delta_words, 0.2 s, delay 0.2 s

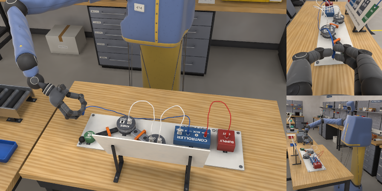R -335 909 876, 79 56 -25, -31 2 -95, 1, tips 0 -15 159, 15 6 160, -15 11 161. Base. Camera 1028, -3 68 73, 100 5 0

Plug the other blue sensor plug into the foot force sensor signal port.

R right 9 up 10 near 75 tipnear 8 tipright 24 close 1t500519487i500487491m500483490
